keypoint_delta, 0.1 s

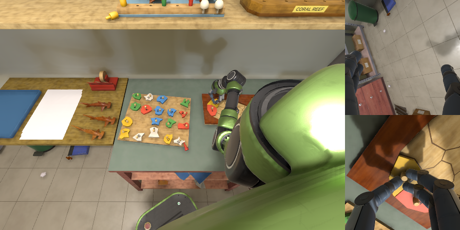R 271 777 639, 0 100 0, 74 0 -67, 2, tips 0 -8 146, 12 14 148, -12 7 146. L -529 817 -216, -43 80 43, 68 60 -42, 126, tips 0 75 145, 12 -74 147, -12 -74 147. Base. Head -32 56. Camera 819, 0 83 56, 100 0 0

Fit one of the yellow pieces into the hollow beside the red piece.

R501501500502500497495500503t500500499i500498500m500500500 L500500500501499501500500501 B500500500
